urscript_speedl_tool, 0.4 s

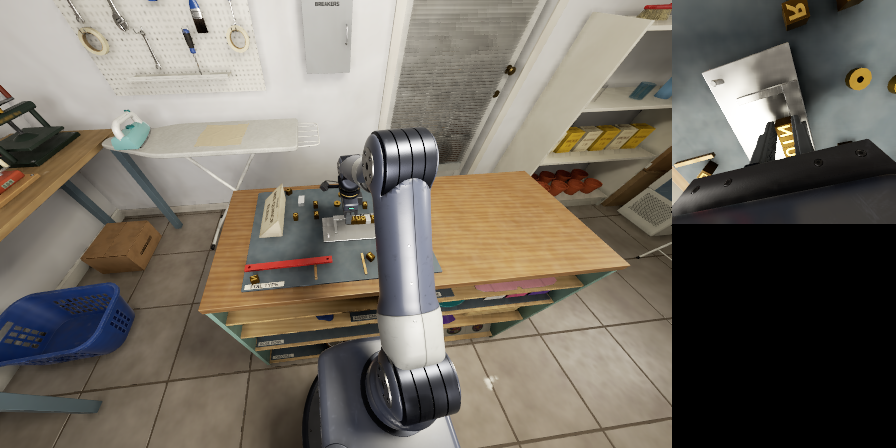R 44 613 568, 0 100 0, -9 0 100, 23. Base. Head -6 49. Camera 655, 0 75 66, 100 0 0

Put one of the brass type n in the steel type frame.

speedl(in_tool([-0.001, 0.000, 0.001, 0.01, 0.00, 0.00]), a=5)
rq_move(167)
set_base([0.000, 0.000, 0.000])
set_head([0.00, 0.00])
